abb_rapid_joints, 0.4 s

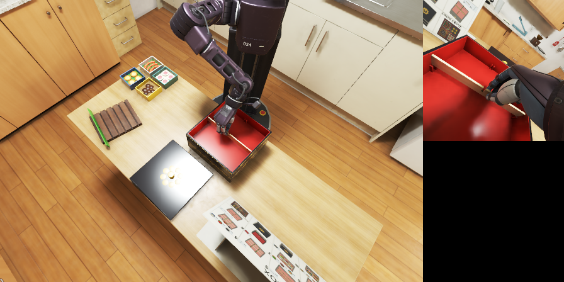R joints 118 17 -130 109 69 -70 134, 526 -57 110, 9 8 -99, 81 -58 3, 0, tips 12 33 105, 20 46 105, 5 46 105, -8 35 49, -18 34 45. Torso joints 593. Base. Camera 976 -43 879, -46 -7 -89, -18 98 2
MoveAbsJ [117.6,16.7,-129.8,108.9,68.8,-70.5,133.8], vmax, fine, tool0;
g_MoveTo 0.4;
Set_thumb [12.2,33.1,104.7];
Set_index [20.1,45.7,105.3];
Set_middle [5.2,46.4,105.2];
Set_ring [-8.2,35.1,49.4];
Set_little [-18.1,33.8,45.2];
Set_torso [593.3];
Set_base [0.0,0.0,0.0];

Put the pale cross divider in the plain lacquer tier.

MoveAbsJ [116.9,16.5,-129.9,108.8,68.2,-70.4,134.3], vmax, fine, tool0;
g_MoveTo 0.0;
Set_thumb [12.6,40.2,102.6];
Set_index [18.7,41.9,103.8];
Set_middle [4.9,42.9,103.8];
Set_ring [-8.2,34.7,49.7];
Set_little [-17.7,33.3,45.6];
Set_base [0.1,-0.1,0.0];
